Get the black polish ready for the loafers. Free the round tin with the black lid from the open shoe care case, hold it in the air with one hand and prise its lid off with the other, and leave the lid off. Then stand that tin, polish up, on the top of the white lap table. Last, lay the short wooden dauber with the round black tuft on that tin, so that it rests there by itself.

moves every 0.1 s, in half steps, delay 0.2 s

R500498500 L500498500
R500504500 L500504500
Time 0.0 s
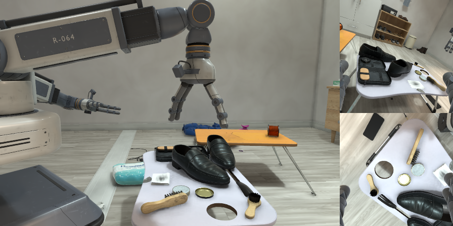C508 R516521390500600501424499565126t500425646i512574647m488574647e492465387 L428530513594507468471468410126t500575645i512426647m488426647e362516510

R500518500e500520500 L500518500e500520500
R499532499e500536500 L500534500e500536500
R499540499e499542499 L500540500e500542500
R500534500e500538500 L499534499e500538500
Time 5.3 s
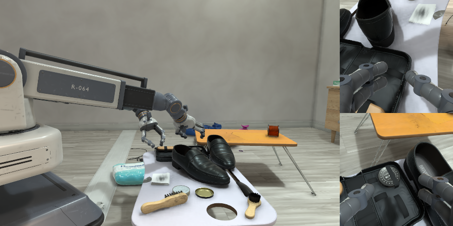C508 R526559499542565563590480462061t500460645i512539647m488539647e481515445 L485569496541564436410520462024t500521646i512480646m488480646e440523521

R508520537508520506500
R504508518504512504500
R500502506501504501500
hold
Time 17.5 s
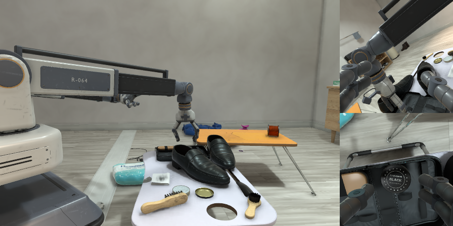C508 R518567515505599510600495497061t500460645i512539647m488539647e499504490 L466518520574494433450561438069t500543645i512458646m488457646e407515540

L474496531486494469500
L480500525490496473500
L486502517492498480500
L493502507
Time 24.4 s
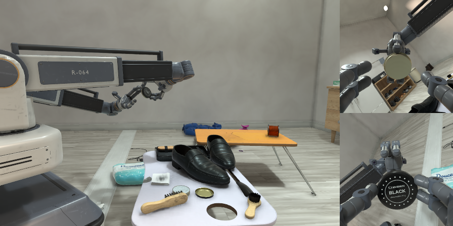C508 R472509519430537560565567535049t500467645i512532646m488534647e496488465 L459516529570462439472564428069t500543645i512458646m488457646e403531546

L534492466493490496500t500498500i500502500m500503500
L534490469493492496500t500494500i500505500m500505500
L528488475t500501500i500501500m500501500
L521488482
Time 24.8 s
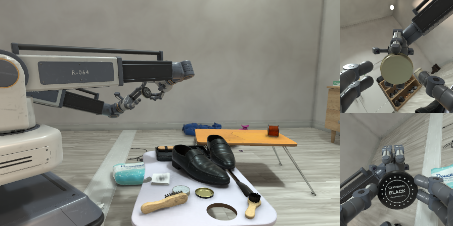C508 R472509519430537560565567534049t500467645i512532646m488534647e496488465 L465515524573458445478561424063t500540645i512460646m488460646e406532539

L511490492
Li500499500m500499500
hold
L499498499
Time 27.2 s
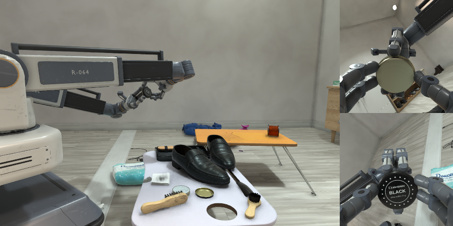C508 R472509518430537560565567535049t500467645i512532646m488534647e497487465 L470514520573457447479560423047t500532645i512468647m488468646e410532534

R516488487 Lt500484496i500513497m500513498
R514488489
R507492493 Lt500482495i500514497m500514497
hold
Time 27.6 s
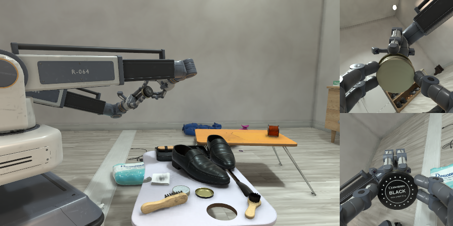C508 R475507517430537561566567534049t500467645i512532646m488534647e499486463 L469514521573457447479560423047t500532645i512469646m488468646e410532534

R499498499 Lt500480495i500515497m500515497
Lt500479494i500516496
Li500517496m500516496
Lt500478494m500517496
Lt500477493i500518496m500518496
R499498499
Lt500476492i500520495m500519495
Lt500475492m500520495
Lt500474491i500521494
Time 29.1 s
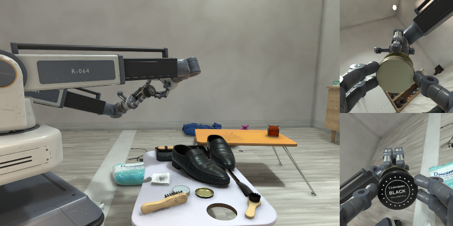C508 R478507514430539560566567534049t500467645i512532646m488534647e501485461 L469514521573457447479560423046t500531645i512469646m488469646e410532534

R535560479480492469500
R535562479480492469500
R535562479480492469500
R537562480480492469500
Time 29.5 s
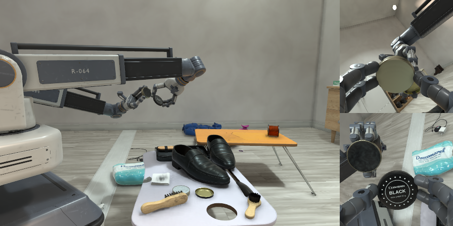C508 R487520509437559550577557530049t500467645i512532646m488534647e506485462 L469514521573457447479560423046t500531645i512469646m488469646e410532534

R535562482480492469500
R534562480480492469500
R534562480480492469500
R534562480480492469500
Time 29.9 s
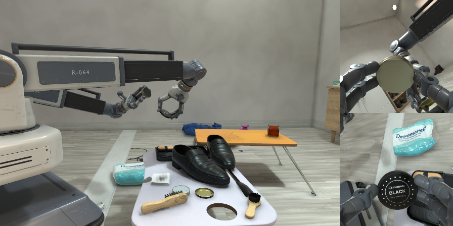C508 R495534504450578537586542528049t500467645i512532646m488534647e507487465 L469514521573457447479560423046t500531645i512469646m488469646e410532534

R534562480480494469500
R534562480480494469500
R534564480482492467500
R534564480482492467500
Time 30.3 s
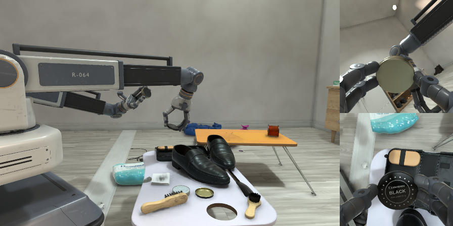C508 R503549500468592522593526527049t500467645i512532646m488534647e505492469 L469514521573457447479560423046t500531645i512469646m488469646e410532534

R534562480480492469500
R533564482482492470500
R528564483485494473500
R518558487489496480500
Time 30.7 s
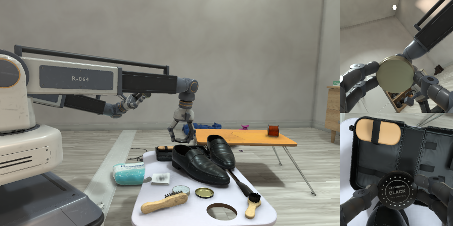C508 R511564495489599507595509531049t500467645i512532646m488534647e501501473 L469514521573457447479560423046t500531645i512469646m488469646e410532534

R509546494
R501532499
R499522499
R499512499
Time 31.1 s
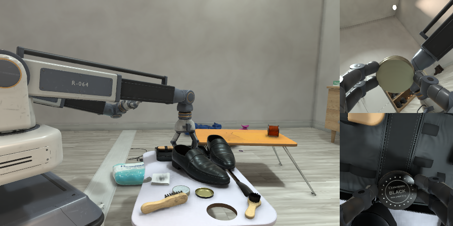C508 R515576493500600500594500533049t500467645i512532646m488534647e498511475 L469514521573457447479560423046t500531645i512469646m488469646e410532534

hold
R500498500
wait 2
R500496500t500510498i500492499m500491499
R500494500t500500501i500499500m500499500
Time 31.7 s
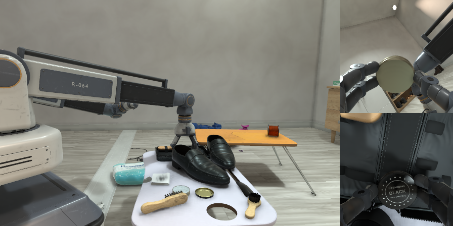C508 R515579493500600500594500533049t500467645i512532646m488534647e498514475 L469514521573457447479560423046t500531645i512469646m488469646e410532534

Rt500499500i500502500m500502500
Rt500498500i500503500m500503500
Rt500497499i500504500m500504500
Rt500494500i500507500m500506500
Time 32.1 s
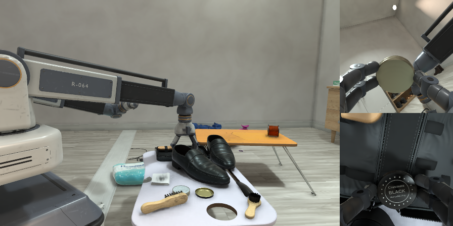C508 R515579493500600500594500533053t500464646i512534647m488536647e498514475 L469514521573457447479560423046t500531645i512469646m488469646e410532534

Rm500504500
Ri500504500m500502500
R500494500
R500478500
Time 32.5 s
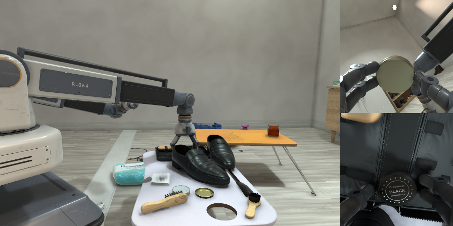C508 R515579493500600500594500533064t500459646i512540647m488541647e498514475 L469514521573457447479560423046t500531645i512469646m488469646e410532534

R496456501
R486438506504502510500
R473428513511504523500
R467422518517506528500
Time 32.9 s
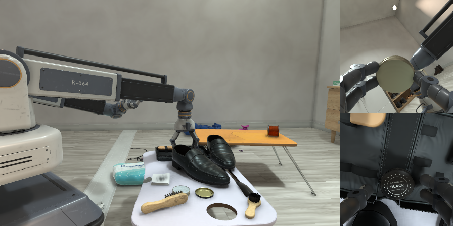C508 R514573493499600501595501533065t500459646i512540647m488541647e498510475 L469514521573457447479560423046t500531645i512469646m488469646e410532534

R463424520517506531500
R460424520517508531500
R462424521518508533500
R460424523518506533500
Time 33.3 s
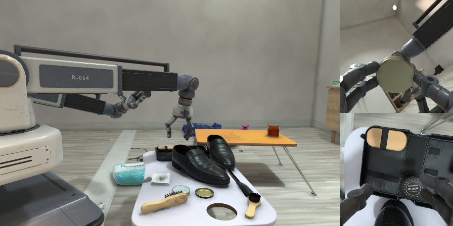C508 R507557498479597513594517530065t500459646i512540647m488541647e501498473 L469514521573457447479560423046t500531645i512469646m488469646e410532534

R459426521518506533500
R460426520518508533500
R460428520517508534500
R459426521517506534500
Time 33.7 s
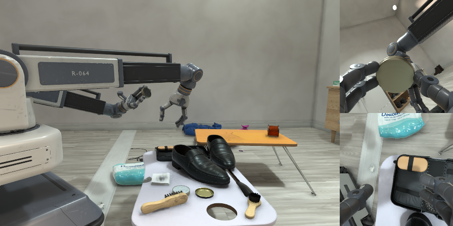C508 R497540503458587527589535528065t500459646i512540647m488541647e504489470 L469514521573457447479560423046t500531645i512469646m488469646e410532534

R459426521518506533500
R459426521518508533500
R459426521518508533500
R460428520518506533500
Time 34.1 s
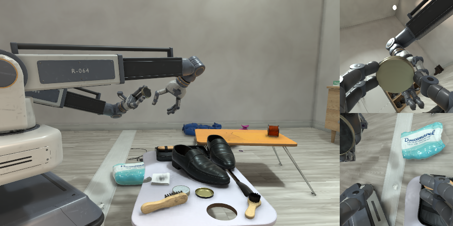C508 R488524508440570539580552529065t500459646i512540647m488541647e506484468 L469514521573457447479560423046t500531645i512469646m488469646e410532534

R462432518518506530500
R469444517515506524500
R477460511510504518500
R489480506506502511500
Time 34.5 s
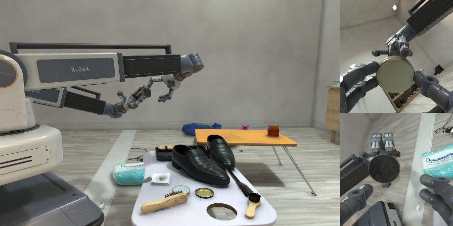C508 R480509512429550550569564533065t500459646i512540647m488541647e505481466 L469514521573457447479560423046t500531645i512469646m488469646e410532534

R496492501
hold
hold
R489504506
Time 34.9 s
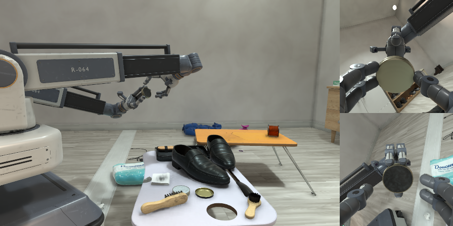C508 R478506514427543553565568534065t500459646i512540647m488541647e504482465 L469514521573457447479560423046t500531645i512469646m488469646e410532534

R479510513501502499500t500506500i500496500m500496500
R476512515t500502500i500498500m500498500
R476510515501502499500t500508499i500494499m500494499
R480508514t500499500i500501500m500500499
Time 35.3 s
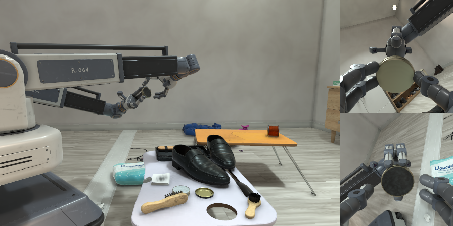C508 R475507516427543554565567534061t500461646i512539647m488539647e501483466 L469514521573457447479560423046t500531645i512469646m488469646e410532534

R484506510i500501500m500501500
R491502506
R496498501
hold
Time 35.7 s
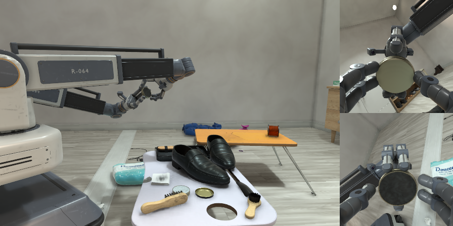C508 R471510518428543554566567534059t500462646i512538646m488538646e497485468 L469514521573457447479560423046t500531645i512469646m488469646e410532534

R499498499
Rt500504500i500496500m500496500
Rt500505500i500495500m500495500
Rt500505500i500495500m500495500
Rt500505500i500495500m500495500
Rt500505500i500495500m500495500
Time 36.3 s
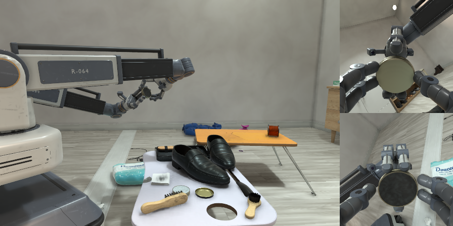C508 R471510518428543554566567534055t500464646i512536646m488536647e497485468 L469514521573457447479560423046t500531645i512469646m488469646e410532534

Rt500505500i500501500m500499500
Rt500505499i500497499m500497499
Rt500509498i500493499m500493499
Rt500513497i500488498m500488498
Rt500512497
Rt500514497i500488498m500488498
Rt500514496
hold
Lt500479494i500517496m500517496
Lt500493499i500506499m500506499
Lt500501500i500499500m500499500
Lt500502500i500498500m500498500
Lt500503500i500497500m500497500
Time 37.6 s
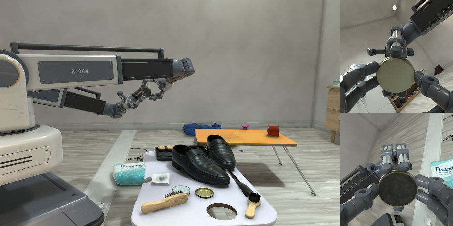C508 R471510518428543554566567534046t500469645i512532646m488532647e497485468 L469514521573457447479560423047t500532645i512468647m488468646e410532534

Lt500503500i500496500m500496500
Lt500507500i500493500m500493500
Lm500495500
Lt500504500i500496500
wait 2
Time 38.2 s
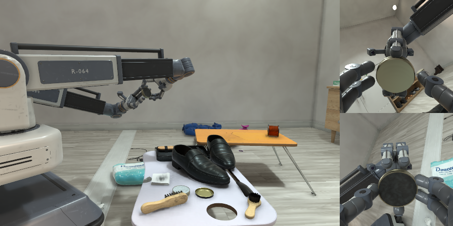C508 R471510518428543554566567534046t500469645i512532646m488532647e497485468 L469514521573457447479560423061t500540645i512461647m488461646e410532534

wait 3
R500496497 L499498501
R509492489 L489504511
R518490479501498496500 L479508521499498501500
R516494476504490487500 L474510528494494506500
R507500476507482479500 L474508534489488511500
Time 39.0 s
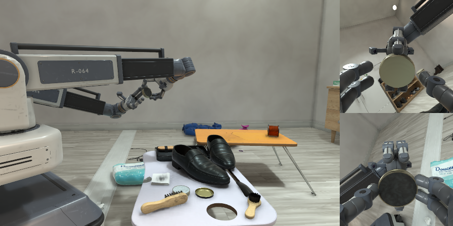C508 R472509517428543554566567534046t500469645i512532646m488532647e498485467 L468515522573457447479560423064t500541645i512460647m488461646e409532535

R504504476509478475500 L476508535484482516500
R503508475509476472500 L473506535482478518500
R503512475509474472500 L473506535480476520500
R503514472509474472500 L472506537479476521500
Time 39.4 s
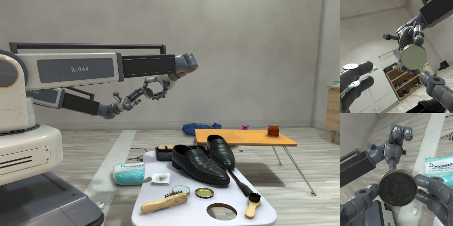C508 R474510512429552548570554547046t500469645i512532646m488532647e499481466 L463517530582460459482550415064t500541645i512460647m488461646e401533536

R503518472509474472500 L470506535479476521500
R503520472507474473500 L467504535480476520500
R503522472507474473500 L467506535482476521500
R503522472507474473500 L466506534482476521500
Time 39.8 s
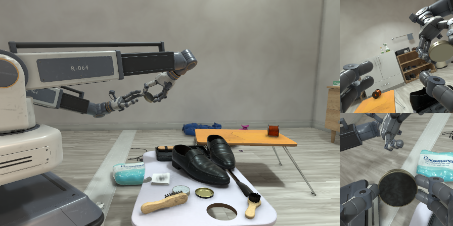C508 R475515505433564538569535563046t500469645i512532646m488532647e498479466 L457520539593469480491534406064t500541645i512460647m488461646e389530531

R503526472506472475500 L465504532479476521500
R504528470506472475500 L462506532479476521500
R503530469506472475500 L462506530480476520500
R503530469506472475500 L460504531480476520500
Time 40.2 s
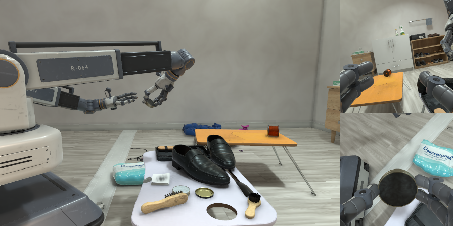C508 R476521499440574529560519578046t500469645i512532646m488532647e496478465 L450522547598483501504519402064t500541645i512460647m488461646e379525526

R504532470504472476500 L459504530480476520500
R506534469504470476500 L457506528482476521500
R504536467504470476500 L457506525480476523500
R504538467503470477500 L457504525479476521500
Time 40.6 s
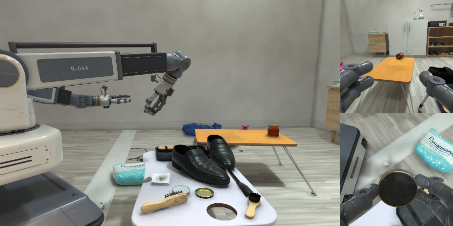C508 R478529493449583521544505589046t500469645i512532646m488532647e491480463 L441524554598499520520507402064t500541645i512460647m488461646e372518521

R504538467503470477500 L456504524480476520500
R506540469503470477500 L455506522480476520500
R506542469503470477500 L453504521479476521500
R504544467501468479500 L453504521480476523500
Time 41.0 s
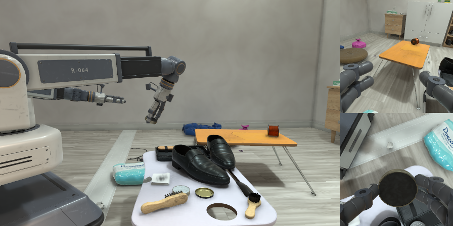C508 R479538485460591513523496597046t500469645i512532646m488532647e486484461 L431526560592518535536496407064t500541645i512460647m488461646e366510516

R503546466501468479500 L452506520480476523500
R506546466501468479500 L453506518480476520500
R507546467501468479500 L453506518480476520500
R506548469501468479500 L452506517479476521500
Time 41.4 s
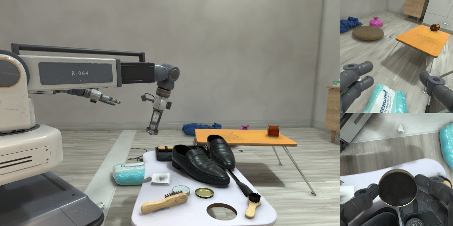C508 R480549478473596507499493600046t500469645i512532646m488532647e480490457 L421528565580539546553490416064t500541645i512460647m488461646e363502514

R506552466500468480500 L450504515479476521500
R506556466500468480500 L449506511479476521500
R506558466499468482500 L449506508480476523500
R506554466499468482500 L449506506480476523500
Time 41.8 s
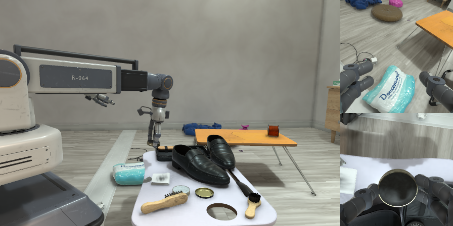C508 R482560471486599502474494596046t500469645i512532646m488532647e474498452 L410530569564557551568487428064t500541645i512460647m488460646e362495514

R504544473499474484500 L450506504479476521500
R503532480500482489500 L449506503479476521500
R501516490500490494500 L449506503482476521500
R501502496500496497500 L450506501482476521500
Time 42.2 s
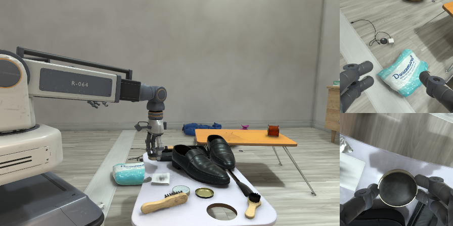C508 R484572465498600500454499589046t500469645i512532646m488532647e468507447 L399533570545574551582489443064t500541645i512460647m488460646e362489515

L449506500479476521500
L451506498479476521500
L460506497483480517500
L473502499489486511500
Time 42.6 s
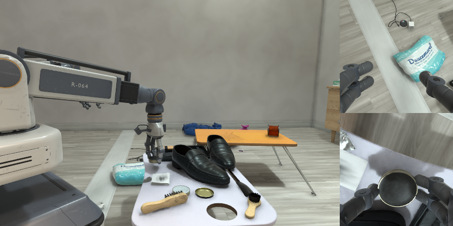C508 R484573464500600500451500587046t500469645i512532646m488532647e467508446 L387535571524586545591496460064t500541645i512460647m488460646e363485519

L484500499
L494498500499498504500
hold
L501498499500500500500
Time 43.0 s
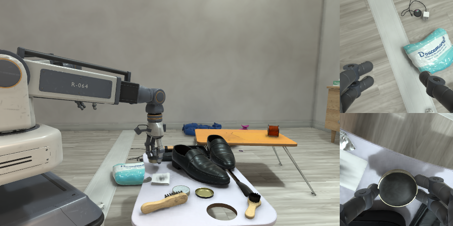C508 R484573464500600500451500587046t500469645i512532646m488532647e467508446 L381536570514590540595500468064t500541645i512460647m488460646e364483522

R499500499
R499512499 L500498500
R500524500
R500526500
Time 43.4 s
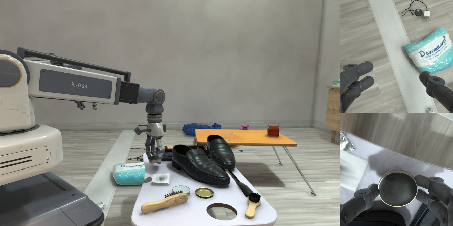C508 R484574464500600500451500587046t500469645i512532646m488532647e467508446 L382536570513591540595500468064t500541645i512460647m488460646e365483522

R500520500
R499514499
R500512500
R500506500
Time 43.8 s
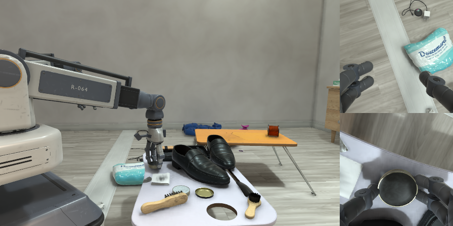C508 R484579464500600500451500587046t500469645i512532646m488532647e467513446 L382536571513591540595500468064t500541645i512460647m488460646e365483522

hold
hold
R500500500t500507499i500494499m500494499
R500498500t500501500i500499500m500499500
R500496500t500499500i500502500m500502500
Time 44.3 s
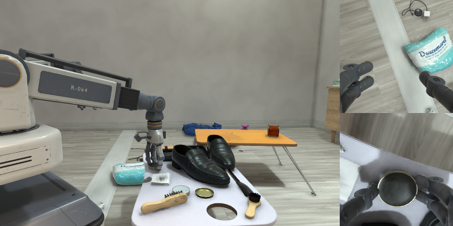C508 R484580464500600500451500587046t500468645i512532646m488532646e467514446 L382536570513591540595500468064t500541645i512460647m488460646e365483522

Rt500498500i500503500m500503500
R500496500t500497500i500504500m500504500
Rt500491500i500508500m500508500
Rt500492500i500506500m500506500
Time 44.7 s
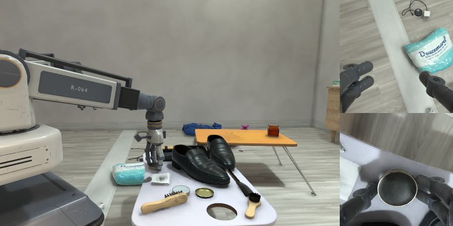C508 R484580464500600500451500587051t500466646i512534646m488534647e467514446 L382536571513591540595500468064t500541645i512460647m488460646e365483522

hold
hold
hold
R500478500
R501456496500502500500
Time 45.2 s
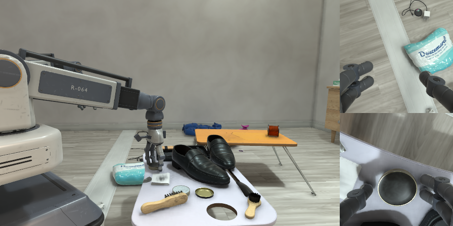C508 R484580464500600500451500587065t500458646i512540646m488540647e467514446 L382536571513591540595500468064t500541645i512460647m488460646e365483522

R504442484500512500500
R510434470501522499500
R513432459503528500500
R514434452503532500500
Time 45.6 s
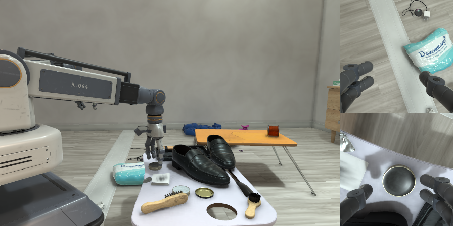C508 R484572463500600500454500589066t500458646i512541646m488541647e467508445 L382536571513591540595500468064t500541645i512460647m488460646e365483522

R516438451503536500500
R517440452503536500500
R514450460501528499500
R509464472501520499500
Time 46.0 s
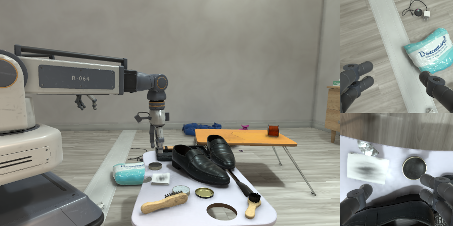C508 R488558453501600502476498597066t500458646i512541646m488541647e468496435 L382536571513591540595500468064t500541645i512460647m488460646e365483522

R504482484
hold
R500498500
hold
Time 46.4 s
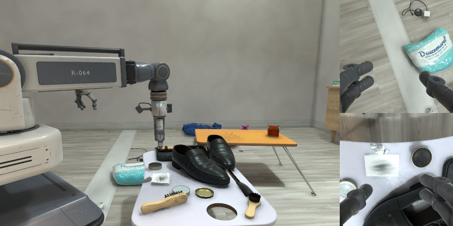C508 R490551447502600504492496600066t500458646i512541646m488541647e469491429 L382536570513591540595500468064t500541645i512460647m488460646e365483522

hold
Rt500495501i500505501m500505501
Rt500485503i500516503m500516503
Rt500475502i500522502m500522502
Rt500474499i500527499m500527499
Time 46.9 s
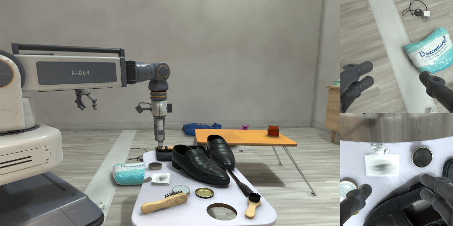C508 R490551447502600504492497600071t500455646i512543647m488543647e469491430 L382536570513591540595500468064t500541645i512460647m488460646e365483522

Rt500482497i500519497m500519497
Rt500490497
Ri500504499
Rt500499500
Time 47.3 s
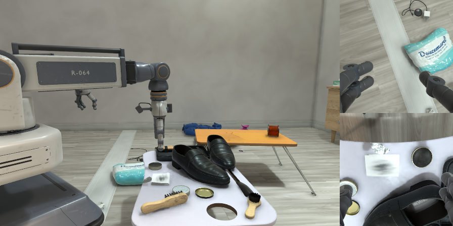C508 R490551447502600503492497600126t500427646i512571647m488571647e469491430 L382536570513591540595500468064t500541645i512460647m488460646e365483522

R500496497500502500500t500505500i500495500m500496500
R506488489500510500500t500513500i500488500m500488500
R513480479501520499500i500489500m500488500
R518472468504530499500t500510499i500489499m500489499
